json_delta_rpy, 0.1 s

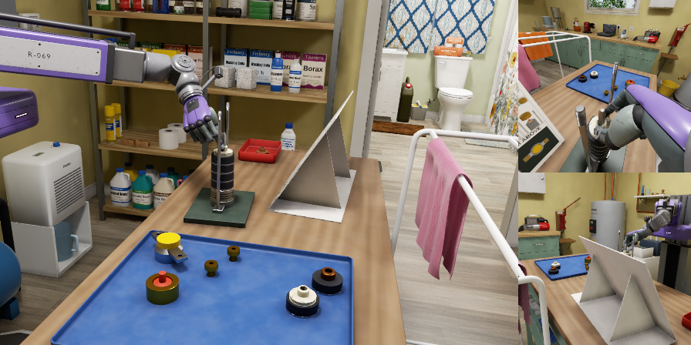R 621 216 177, 55 8 -83, 15 -99 0, 1, tips 15 32 122, 16 65 123, 7 32 69, -8 28 65, -17 31 56. Base. Camera 908 -838 503, -17 92 -34, 98 19 5

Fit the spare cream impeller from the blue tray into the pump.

{"arm": {"position": {"x": -4.2, "y": -1.3, "z": 8.7}, "rotation": {"roll": 0.1, "pitch": 0.5, "yaw": 0.0}, "grip": 0.08, "thumb": {"thumb_x": -0.1, "thumb_y": -1.9, "thumb_z": 0.0}, "index": {"index_x": 0.0, "index_y": 1.2, "index_z": 0.0}, "middle": {"middle_x": 0.0, "middle_y": 0.0, "middle_z": 1.6}, "ring": {"ring_x": 0.0, "ring_y": 0.0, "ring_z": 1.6}}}
